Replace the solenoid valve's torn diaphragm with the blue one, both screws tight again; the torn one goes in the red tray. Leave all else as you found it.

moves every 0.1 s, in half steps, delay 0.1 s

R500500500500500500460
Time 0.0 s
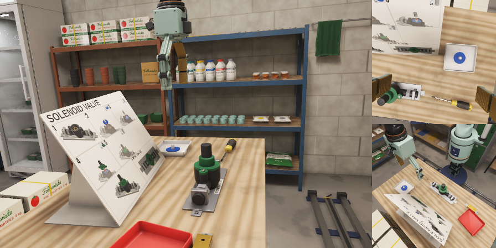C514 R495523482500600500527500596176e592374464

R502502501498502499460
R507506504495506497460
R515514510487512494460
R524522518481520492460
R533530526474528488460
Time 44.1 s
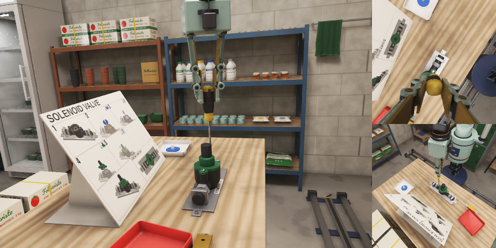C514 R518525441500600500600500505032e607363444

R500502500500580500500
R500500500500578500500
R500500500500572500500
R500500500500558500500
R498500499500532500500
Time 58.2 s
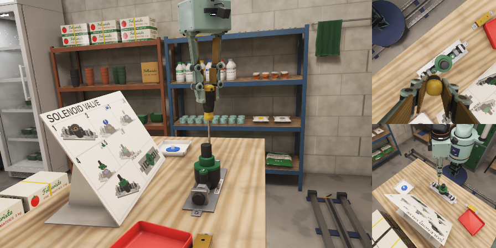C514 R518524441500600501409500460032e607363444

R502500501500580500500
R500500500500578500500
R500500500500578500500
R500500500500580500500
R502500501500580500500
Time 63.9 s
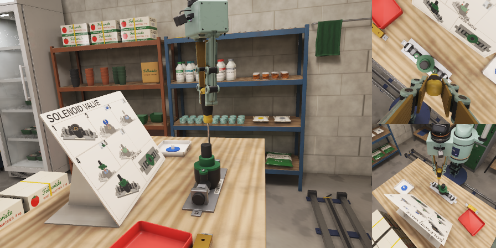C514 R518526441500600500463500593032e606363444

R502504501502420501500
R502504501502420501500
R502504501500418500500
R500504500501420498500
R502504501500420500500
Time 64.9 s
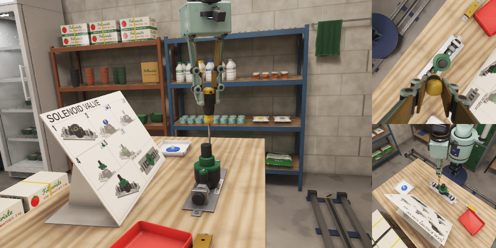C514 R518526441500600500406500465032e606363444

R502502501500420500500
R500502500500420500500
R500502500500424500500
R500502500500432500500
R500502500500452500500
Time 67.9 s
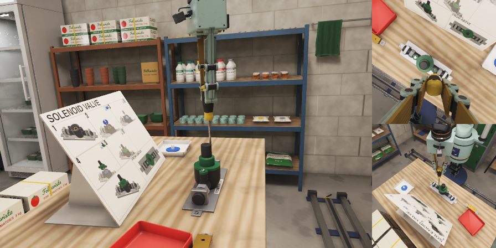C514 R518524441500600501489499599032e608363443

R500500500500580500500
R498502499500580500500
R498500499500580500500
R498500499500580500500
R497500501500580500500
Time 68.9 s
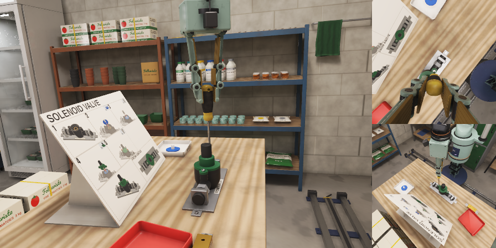C514 R518525441500600500599500514032e607363443

R497500501500580500500
R500500500500580500500
R500500500500576500500
R499500502502568501500
R499500502502548501500
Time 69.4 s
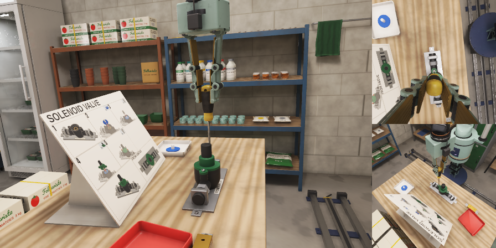C514 R517525441500600500582500443032e607363443

R500500500500520500500
R500500500500504500500
hold
hold
R500502500
R501506498
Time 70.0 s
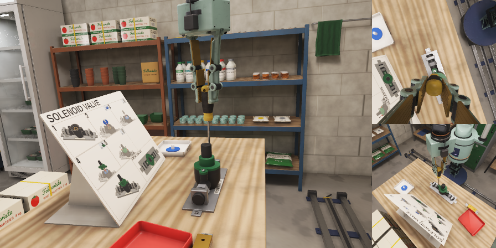C514 R517525441500600501573500431032e607363443

R501508498500480500500
R501506498500446500500
R503504499498426499500
R503502499498420499500
R503502499500420500500
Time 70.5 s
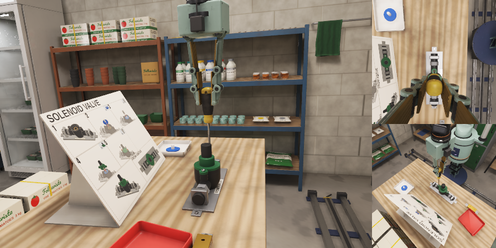C514 R517526441500600500594500467032e606364443

R503502499500420500500
R502502501500420500500
R502502501498420499500
R500502500501420498500
R500502500501420498500
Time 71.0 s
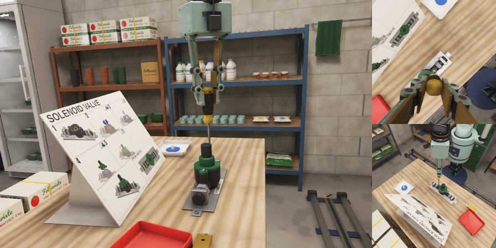C514 R518526441499600500590501543032e607363443

R500502500501420498500
R502502501500420500500
R502502501500420500500
R502502501500420500500
R500502500501420498500
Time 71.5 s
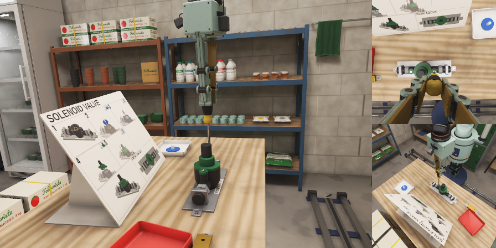C514 R518526441499600500535500594032e607363443

R500502500501420498500
R500502500501420498500
R501502503500420500500
R502502501500420500500
R500502500500420500500
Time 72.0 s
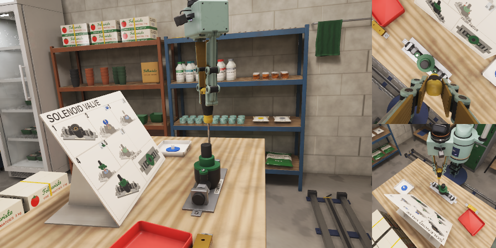C514 R518526441500600500459500591032e606363444

R500502500500420500500
R499502502500420500500
R500502500500420500500
R500502500502420501500
R500502500502422501500
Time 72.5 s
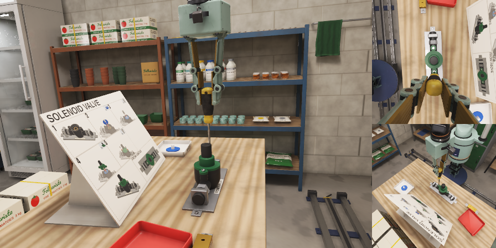C514 R518526441500600500407500537032e606363444

R499502502500428500500
R499502502500444500500
R500502500500472500500
hold
hold
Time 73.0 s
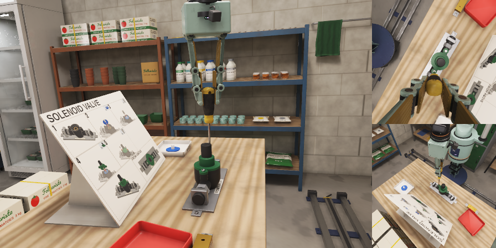C514 R518526441499600500401499489032e607363444

hold
R501488503
R501478503500506500500
R501476503500534500500
R500484500500564500500
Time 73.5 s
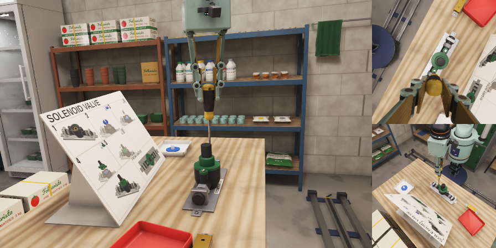C514 R518523442499600500400499494032e608362444

R501486498499578497500
R501478498501578498500
R500472500500578500500
R499464497500578500500
R501458496500578500500
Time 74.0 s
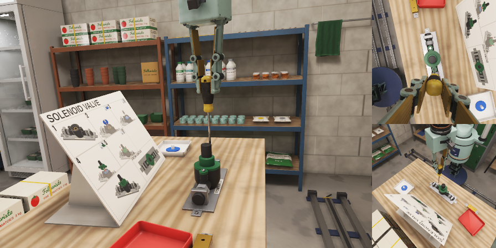C514 R518517441500600500422500563032e611361444

R499454490500578500500
R496460481500578500500
R490474467500574500500
R489484459498572499500
R487488458498572499500
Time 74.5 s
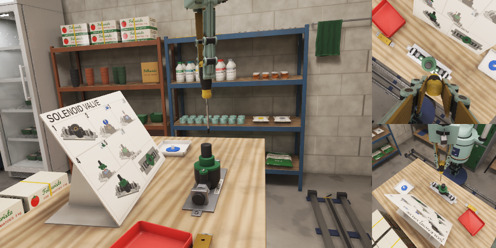C514 R517508436500600501484499599032e616358442

R487492458500572500500
R485500457499572502500
R485504457499574502500
R487512458497574501500
R487520458497574501500
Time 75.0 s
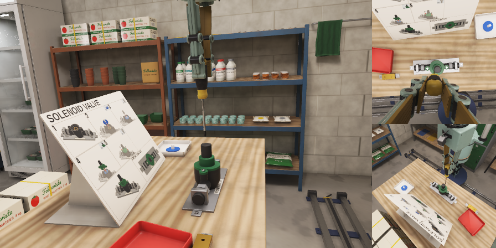C514 R513507424500600501552499585032e613360437

R489528466499574502500
R493534481499576502500
R496542492499578502500
R498542499499580502500
R500536500499580502500
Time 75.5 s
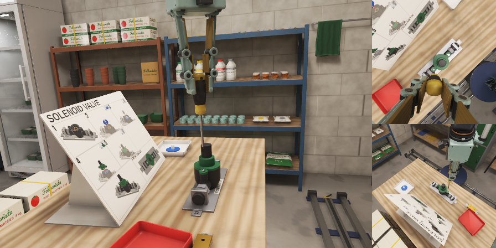C514 R511516418501600501596499528032e607364433

R500530500499578502500
R497526501499578502500
R499522502500580500500
R499518502500580500500
R499512502500578500500
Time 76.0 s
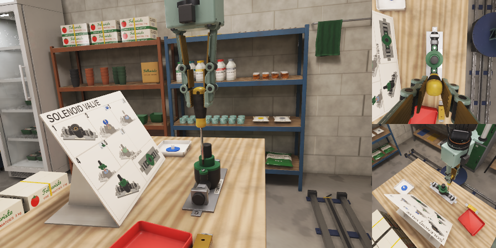C514 R511524418500600500589500454032e603366433

R501508503500578500500
R502504501500566500500
R500502500502536501500
hold
hold
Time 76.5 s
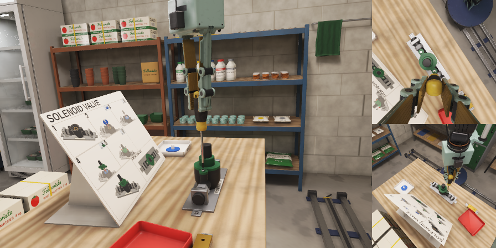C514 R511526418500600500553500415032e601367433

R498504499
R498510499498494499500
R500510500498466499500
R501506498500436500500
R501502498499422502500
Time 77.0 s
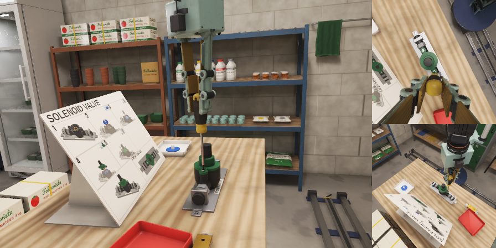C514 R511527418501600500567500426032e600368432

R501502498500420500500
R501502498500420500500
R503502499500420500500
R503500499500422500500
R502500501498422499500
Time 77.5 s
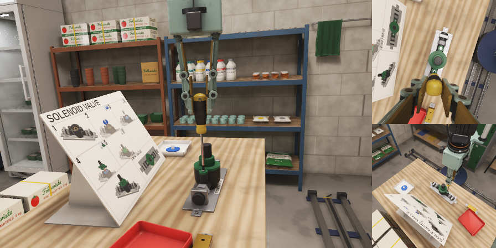C514 R511528418500600500600500494032e601367432

R502500501500420500500
R502500501500420500500
R500500500501422498500
R500500500501422498500
R502500501502422501500
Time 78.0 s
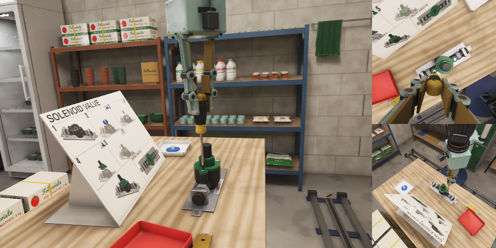C514 R511528418500600500577500564032e601367433

R502500501502422501500
R499500502501422498500
R499500502501420498500
R502500501500420500500
R502500501502422501500
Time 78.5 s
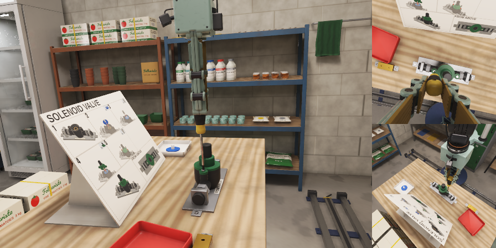C514 R512528418500600499511501599032e601367433

R500500500503422499500
R500500500501420498500
R500500500500420500500
R502500501500422500500
R500500500500422500500
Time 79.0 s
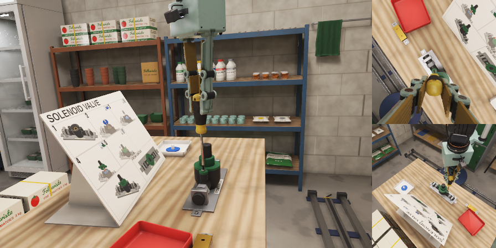C514 R512528418500600500439500579032e601367433

R500500500500420500500
R500500500500420500500
R500500500500422500500
R500500500500422500500
R500500500500422500500
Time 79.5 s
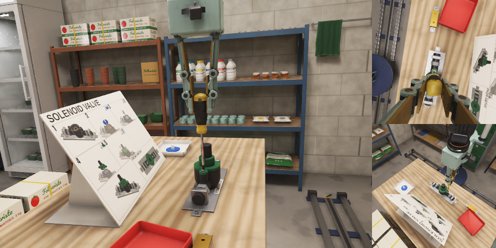C514 R512527419500600500401500516032e601367432

R500500500500420500500
R500500500498420499500
R499500502498422499500
R502500501498422499500
R500500500500420500500
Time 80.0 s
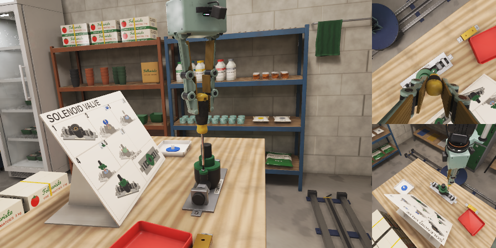C514 R511527419500600500418500443032e601367433

R500500500501420498500
R500500500501422498500
R500500500500428500500
R500500500500436500500
R499500502501460498500
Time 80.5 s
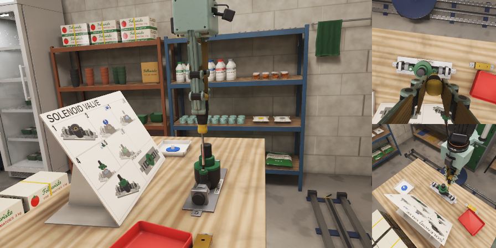C514 R512527419499600500477500403032e601367433

R499500502501486498500
hold
hold
R497490501
R496484502501506498500
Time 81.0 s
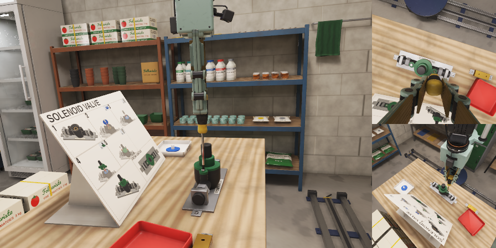C514 R511527419500600500488500401032e601367433

R497486501500534500500
R499496502502564501500
R502500501502576501500
R502500501500578500500
R502498501500578500500
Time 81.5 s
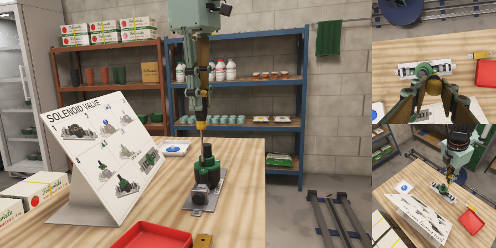C514 R511525419500600501444501417032e602367433

R502498501500580500500
R503500499500580500500
R503500499500580500500
R503500499500578500500
R503498499500578500500
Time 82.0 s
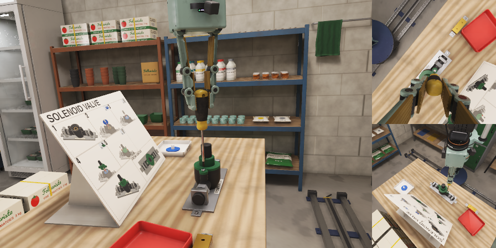C514 R512525419500600500402500479032e602366433

R501500498500580500500
R501500498500580500500
R501500498500580500500
R501498498500580500500
R501500498500580500500
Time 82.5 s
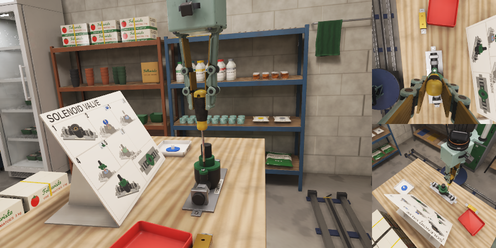C514 R512525419500600500415500553032e602366433

R501500498500580500500
R499500497500580500500
R499500497500580500500
R499500497500580500500
R501500498500578500500
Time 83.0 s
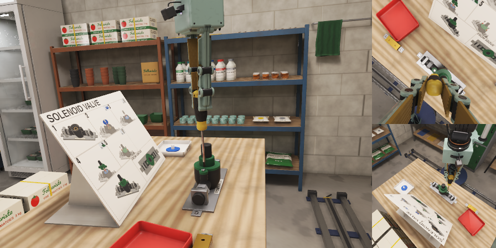C514 R512525418500600500476500597032e603366433

R499500497500578500500
R499500497500580500500
R498500499500580500500
R498500499500580500500
R498500499500580500500
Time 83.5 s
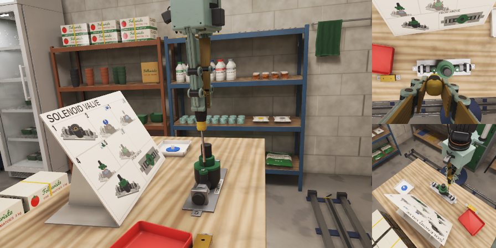C514 R512525418500600500550500586032e602366432

R498500499500580500500
R498500499500578500500
R496500499500580500500
R497500501500580500500
R497500501500580500500
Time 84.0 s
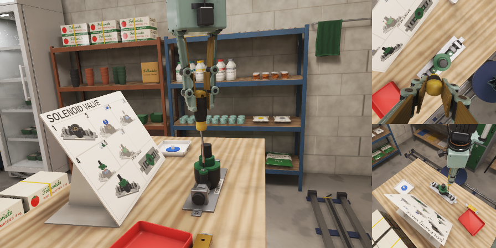C514 R511526418500600500596500527032e602367432

R499502502499580502500
R499502502500580500500
R499500502500574500500
R497500501500568500500
R500500500502548501500
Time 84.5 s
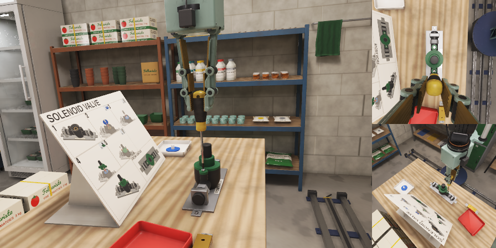C514 R511526418500600500589500455032e601367433

R500500500502520501500
R500500500500504500500
hold
hold
hold
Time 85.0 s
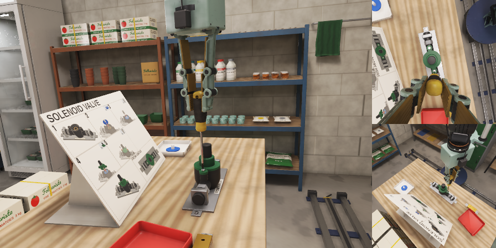C514 R511526418500600500581500441032e601367432

R502500501
R503504502500502500500
R502506501
R500506500500478500500
R501504498500444500500
R501504498500426500500
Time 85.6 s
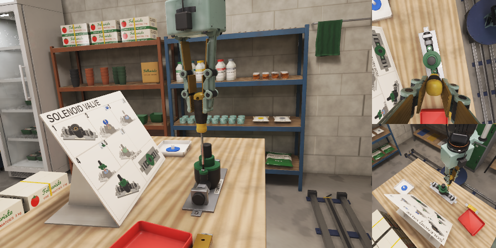C514 R511527418500600500584500446032e601367432

R501504498500422500500
R502504501498420499500
R502502501498420499500
R502502501500420500500
R501502498501420498500
